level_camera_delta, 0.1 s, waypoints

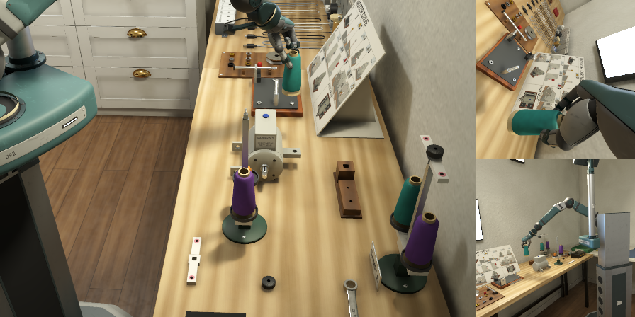R 138 593 1212, 40 90 -19, 44 -1 90, 18, tips 15 24 124, 15 70 125, 6 44 64. Base. Camera 848, 0 60 80, 100 0 0

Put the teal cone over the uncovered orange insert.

R493482476499496501485t502516497i502484496m500500500 B500500500
